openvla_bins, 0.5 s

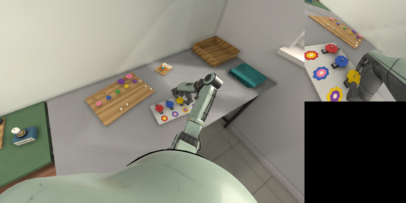R 183 -10 890, -7 64 77, -73 -56 40, 29, tips 22 23 129, 22 89 131, 8 53 87, -13 49 78. Base. Head 24 54. Camera 740, 0 -59 -81

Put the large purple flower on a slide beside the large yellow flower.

114 110 114 128 130 130 70 127 126 130 127 129 130 128 128 128 128 128 128 128 128 128 128 128
